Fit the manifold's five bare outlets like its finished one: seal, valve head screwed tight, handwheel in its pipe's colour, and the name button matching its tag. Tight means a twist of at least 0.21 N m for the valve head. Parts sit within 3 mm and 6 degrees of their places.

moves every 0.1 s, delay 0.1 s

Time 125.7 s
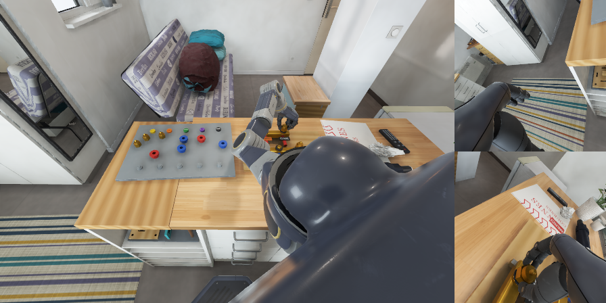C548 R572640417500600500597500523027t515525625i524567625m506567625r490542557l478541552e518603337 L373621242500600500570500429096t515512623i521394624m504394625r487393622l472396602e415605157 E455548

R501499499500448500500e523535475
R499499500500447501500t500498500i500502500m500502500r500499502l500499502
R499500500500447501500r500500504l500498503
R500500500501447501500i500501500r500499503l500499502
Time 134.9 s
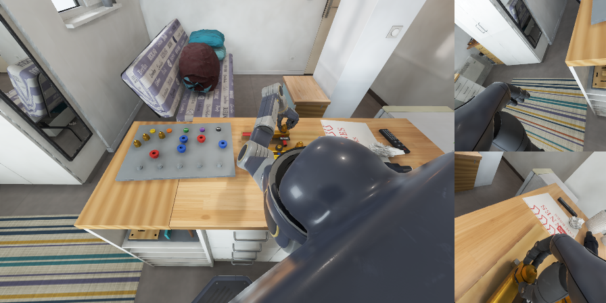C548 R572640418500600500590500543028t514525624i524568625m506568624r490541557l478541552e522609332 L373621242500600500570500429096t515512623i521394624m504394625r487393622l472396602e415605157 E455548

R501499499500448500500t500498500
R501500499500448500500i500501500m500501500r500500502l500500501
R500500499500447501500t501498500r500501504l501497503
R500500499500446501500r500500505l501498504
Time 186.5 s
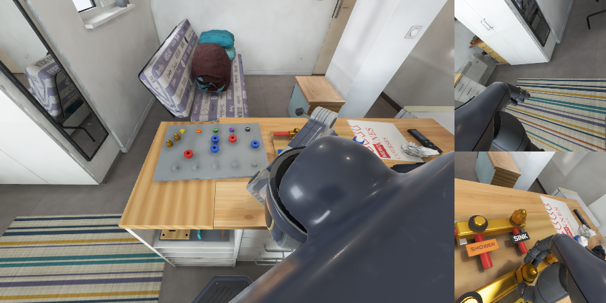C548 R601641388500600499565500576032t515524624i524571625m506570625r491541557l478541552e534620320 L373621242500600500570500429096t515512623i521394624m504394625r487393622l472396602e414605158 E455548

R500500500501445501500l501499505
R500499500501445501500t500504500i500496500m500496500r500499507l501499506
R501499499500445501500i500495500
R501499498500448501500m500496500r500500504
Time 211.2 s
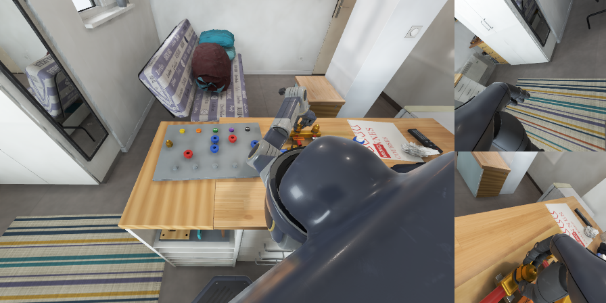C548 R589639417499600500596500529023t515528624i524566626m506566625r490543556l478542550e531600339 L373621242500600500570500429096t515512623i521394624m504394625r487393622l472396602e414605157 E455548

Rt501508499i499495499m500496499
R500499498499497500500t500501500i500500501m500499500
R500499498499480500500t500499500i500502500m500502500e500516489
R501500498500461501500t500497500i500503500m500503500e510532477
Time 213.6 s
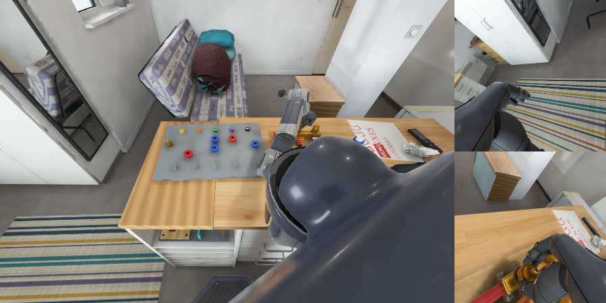C548 R589640417499600500593501537023t515529624i524566625m506567625r491540558l479540552e537604336 L373621242500600500570500429096t515512623i521394624m504394625r487393622l472396602e414605157 E455548

R501497498500520499500t501509498i499495499m500495499
R501497498500504499500t500503500i500498500m500498500
R500498498500489500500t499500500i500501500m500501500
R500498498500470501500t499499500i500502500m500503500
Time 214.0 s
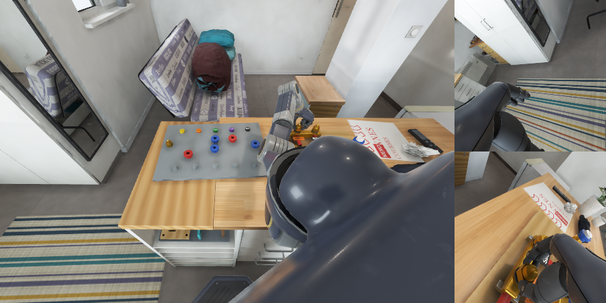C548 R589640417500600500599500516024t516528624i524566625m506567625r491541557l479541552e537601338 L373621242500600500570500429096t515512623i521394624m504394625r487393622l472396602e414605157 E455548

R500499498500455500500t499497500i500503500m500504500
R500499498500450500500i500503500e511523478
R501499498500448500500m500501500e521514482
R501499499501448500500t500498500r500500502l500499502
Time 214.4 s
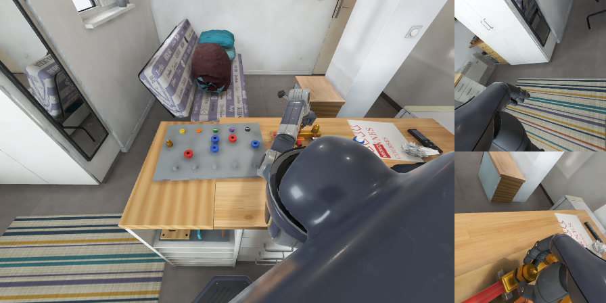C548 R589639417500600499568501574031t515525624i524570625m506571625r491541557l479541552e542611329 L373621242500600500570500429096t515512623i521394624m504394625r487393622l472396602e414605157 E455548

R501500499501448501500t500502500i500498500m501499500r500499506l500498506
R500500500500447501500t500503500i500495500m501496500r499500508l500499508
R501499500500446501500m500496500
R501498499501458501500t500501500i499500500m499500500
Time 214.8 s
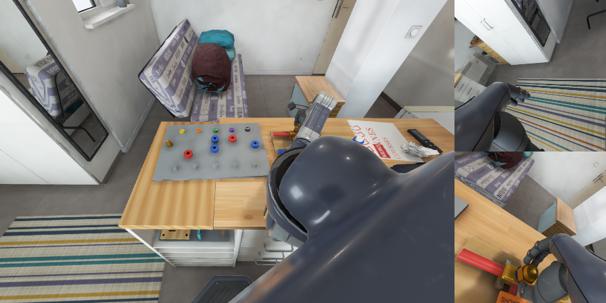C548 R589640418501600499494501600027t515526624i524568625m507569625r490540564l479539558e554604331 L373621242500600500570500429096t515512623i521394624m504394625r487393622l472396602e414605158 E455548

R501498498501475501500t500506498i499499499m500499499l501500500
R500499498501492501500t501513496i499496498m500496498r500500497l501500497
R500499499501506501500t501516496i499493498m500494498
R499499500500525500500t500513497i500494499
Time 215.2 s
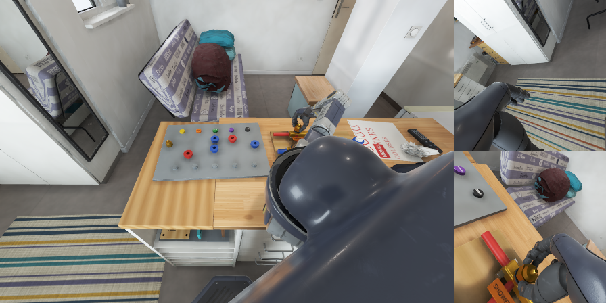C548 R589640417500600500465500594024t516528624i523566625m506568624r490541564l479539558e557601332 L373621242500600500570500429096t515512623i521394624m504394625r487393622l472396602e414605158 E455548

R499499500499543500500t500514496r500500497l501500498
R500499499500552500500l501500498
R500499499500553500500t502516495i499493498m500493498r500500497l500500498
R500499499500553500500t503515496r500501497l500500498
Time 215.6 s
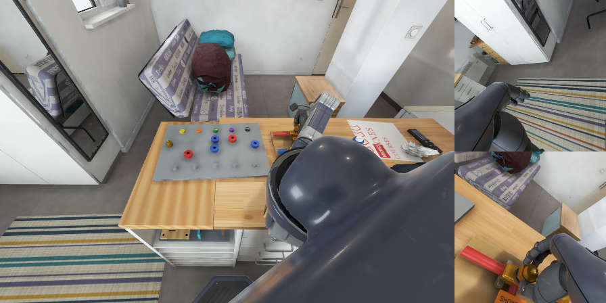C548 R589640417499600500527500596023t514529624i524566625m506568625r490540561l479539555e546611328 L373621242500600500570500429096t515512623i521394624m504394625r487393622l472396602e414605158 E455548

R501499499500553499500l500500498
R501499499500554499500
R501499499500555500500r500501498l500501498
R501498498500546499500
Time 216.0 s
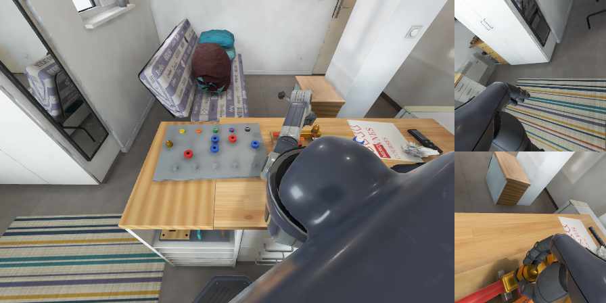C548 R589640418499600500588501547023t516529624i524566625m506568625r490541558l479539553e539606335 L373621242500600500570500429096t515512623i521394624m504394625r487393622l472396602e414605157 E455548

R500498498499529499500
Rt501508498i499496499m500496499
R501498497500496500500t499500500i500499500m500499500r500500501l500499501
R500498497500479500500t500498500i500501500m500502500
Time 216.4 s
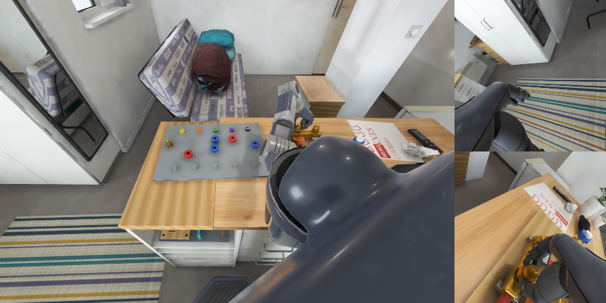C548 R589640417500600500599500513024t516529624i524566625m507568625r490542557l478540552e539601338 L373621242500600500570500429096t515512623i521394624m504394625r487393622l472396602e414605157 E455548

R500499498500460500500t499498500i500503500m500503500
R500499498500449500500t499497500i500503500m500504500
R500499498501447500500m500502500
R500499499501447501500m500500499
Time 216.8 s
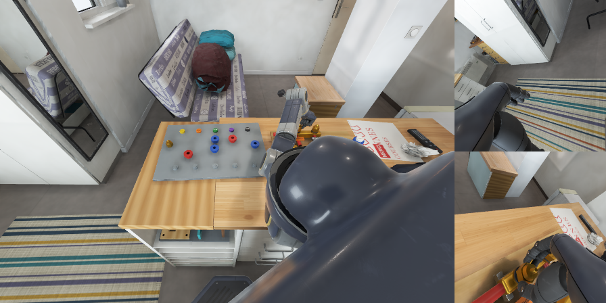C548 R589640417500600499574501568030t516526624i524570625m507571625r490542558l478539553e541611330 L373621242500600500570500429096t515512623i521394624m504394625r487393622l472396602e414605157 E455548

R501499500501447501500t500498500m500499500r500499501l501500501
R501499500501447500500t499503500i500496500m500496500r500498508l501500507
R501498499501446500500m500497501
R501497499502451501500m500496500l500500505
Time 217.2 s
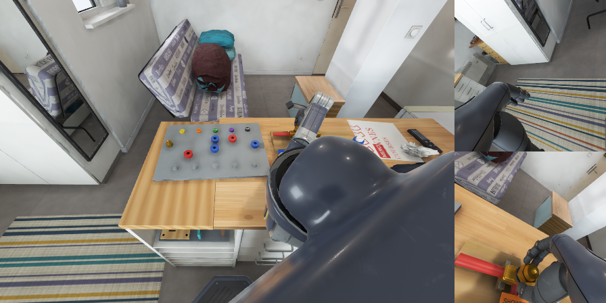C548 R589640417500600498503502600029t515525624i524569625m507570625r490540563l479539557e552606331 L373621242500600500570500429096t515512623i521394624m504394625r487393622l472396602e414605157 E455548

R501497499502467501500i499500500m500499500
R500498499501483501500t501508498i499497499m500498499r500501498l500500498
R499498499501493500500t501515496i499494498m499495498r500500497
R500498499501498500500t501511497i499496499m500496499r500500497l501500497
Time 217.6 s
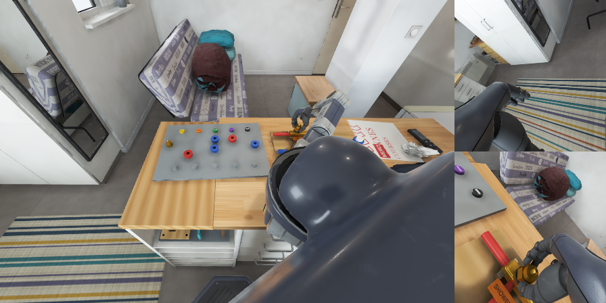C548 R589640417500600499461501592025t515527624i523566625m506568625r490540565l479539559e558598333 L373621242500600500570500429096t515512623i521394624m504394625r487393622l472396602e414605157 E455548

Rt500511497i499495499m500495498r500500497l501501497
Rt500511497r500500497
R500498500501502500500r500500497l500500498
R500498500500508500500m500495499r500500497l500500498
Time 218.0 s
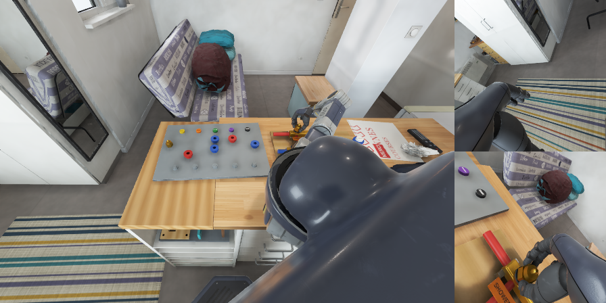C548 R589640417500600500460500592024t515528624i523566625m506567625r490540561l479540555e558599333 L373621242500600500570500429096t515512623i521394624m504394625r487393622l472396602e414605157 E455548

R500498500500519500500t500513497i500495499l500500498
R500498500500536500500t501515496i500494499m500494498r500501497l500501498
R500498499500549500500t501516496l500501498
R500499499500553499500t501515496
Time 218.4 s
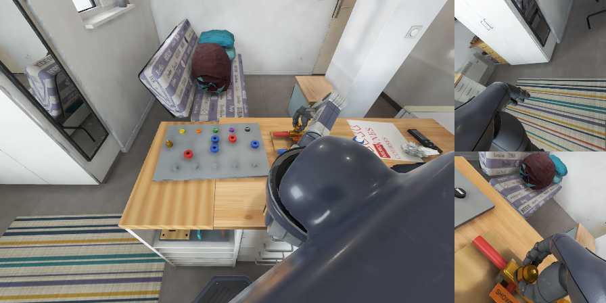C548 R589640417499600499499501600023t515528624i524565625m507567625r490541558l479540553e549609329 L373621242500600500570500429096t515512623i521394624m504394625r487393622l472396602e414605158 E455548

R500499499500553499500t501512497i499496499m499495498r499501499l500501499
R500498499500553499500t502509498l500501499
R501499499500553499500t502508498i499497499r499502499
R501499499500554499500t502507498i499496499m500495499
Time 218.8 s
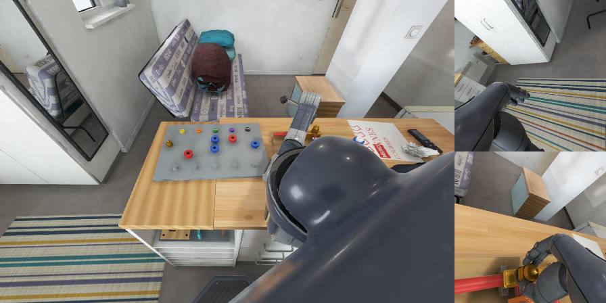C548 R589640417499600500571501570023t515529624i524566625m506568625r490542556l478542551e540610331 L373621242500600500570500429096t515512623i521394624m504394625r487393622l472396602e414605157 E455548

R501498498500551499500
R501498498500536499500t501509498i499495499
R501498498500518499500t500507499i499496499m500496499
R501498497500502500500t500502500i500499500m500499500
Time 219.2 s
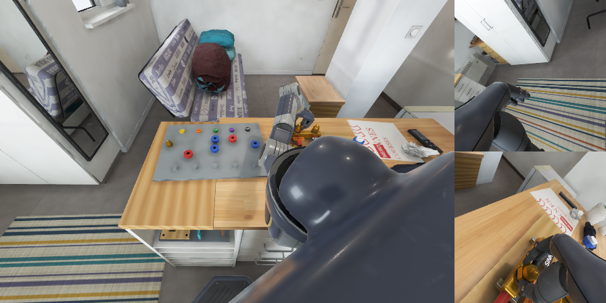C548 R589640417500600500599500514024t516528624i524566625m506568625r490543556l478542551e539600338 L373621242500600500570500429096t515512623i521394624m504394625r487393622l472396602e415605157 E455548

R500498497500487500500t500499500i500501500m500502500
R500499498500468500500t500498500i500503500m500503500
R500499498500452501500t499497500i500504500m500504500e506529476
R500499498500447500500t499497500m500503500
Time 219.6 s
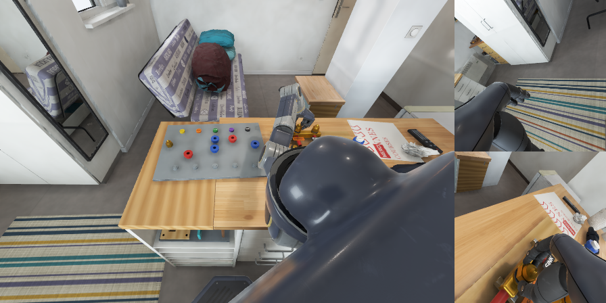C548 R589640417500600499589501545028t516526624i524569625m506570625r490543556l478542551e540608332 L373621242500600500570500429096t515512623i521394624m504394625r487393622l472396602e414605157 E455548

R500499499501447500500i500502500m500501500
R500499500501448501500t500498500r500499502l500499502
R501499500501447500500t500503500i500496500m500496500r501498510l501497509
R501499499501446500500t500504500i500495500m500495500
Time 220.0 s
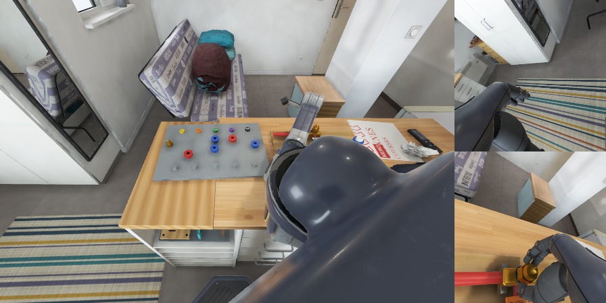C548 R589640417500600499530501595033t515524624i524571626m506572625r490542557l478541552e548610329 L373621242500600500570500429096t515512623i521394624m504394625r487393622l472396602e414605158 E455548

R501498499501448501500m500495500r500499507
R500498499501461501500t500505499i499498499m500498499l500500501
R500498499501478501500t500511497i499496498m500496498r500500498l500501498
R499498499501495501500t501516495i499494498m500494497r500500497l501500497
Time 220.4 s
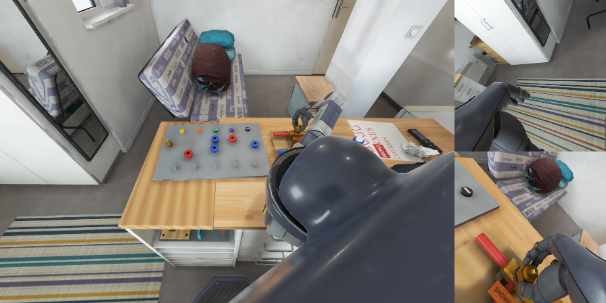C548 R589640417501600499465501594025t516527624i524566625m506568625r490540566l479539559e558599333 L373621242500600500570500429096t515512623i521394624m504394625r487393622l472396602e414605157 E455548

R499498499501509500500t500513496m500495498l501500497
R499498499500528500500t500511497r500500497l501500497
R499498500500546500500t501513497m500494498r500500497
R500498499500553500500t502514496i499494499m500493498l500500498
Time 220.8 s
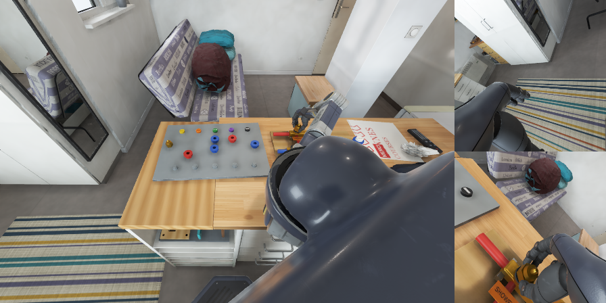C548 R589640417500600499491501600023t515529624i524566625m506568625r490540562l479539556e551608329 L373621242500600500570500429096t515512623i521394624m504394625r487393622l472396602e414605157 E455548

R500498499501553500500t502516496r500500497l500500498
R500498499501553500500t502514496m500492497l500500498
R500498499500553500500t502512497m500493498r500501497l500501498
R500498499499554499500t502510497i499495498m499494498l500501498
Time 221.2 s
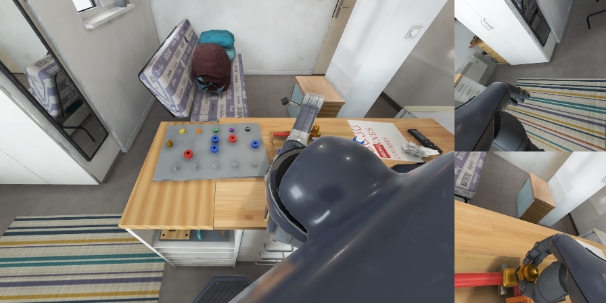C548 R589640417499600500565501576023t514530624i524566625m507568625r490540559l479539553e541611330 L373621242500600500570500429096t515512623i521394624m504394625r487393622l472396602e414605157 E455548

R501498499499554499500t502509498i499495499
R501498498500543499500t502508498r499501499l500501499
R501497498500526499500i499496499m500495498
R501497498500508499500t500504499i500498499m500498499r500501500
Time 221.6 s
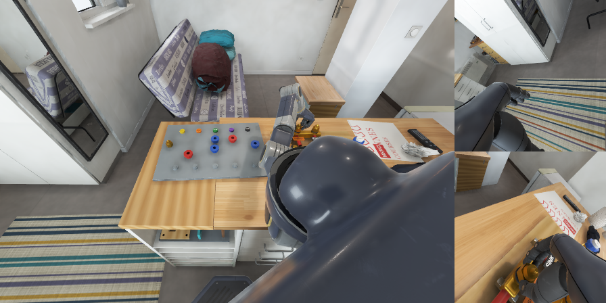C548 R589640417499600500599500516023t515529624i524566625m506567625r490541557l478541551e539600338 L373621242500600500570500429096t515512623i521394624m504394625r487393622l472396602e414605157 E455548

R501498498500494499500t499500500i500500499m500501500r501499500l500499500
R500498498500475500500t499499500i500502500m500502500
R500498498500457501500t499498500i500503500m500504500
R500499498500449500500t499497500i500504500m500504500
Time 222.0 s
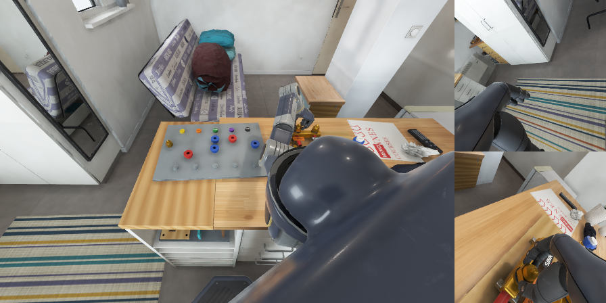C548 R589640417500600500593501538027t515527624i524568625m506569625r491541557l478540551e539607333 L373621242500600500570500429096t515512623i521394624m504394625r487393622l472396602e414605157 E455548

R500499498500447500500m500502500
R500500499500447500500t500497500i500501500r500500503l501500502
R501500500501448501500t500497500i500501500r499499504l501499505
R501500499501447501500t500503500i499497500m501496500r499500509l501499508
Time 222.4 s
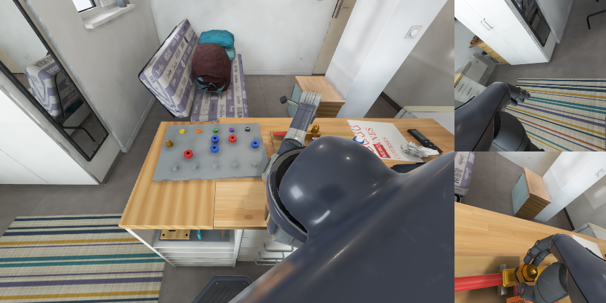C548 R589640417501600499537501593032t515524624i524571625m506572625r491540558l479540552e546610329 L373621242500600500570500429096t515512623i521394624m504394625r487393622l472396602e414605158 E455548

R500499499501446501500
R500498499501455501500m500496500
R500498499501471501500i500497500m500497500l500500501
Rt501505499i500499500r500500499
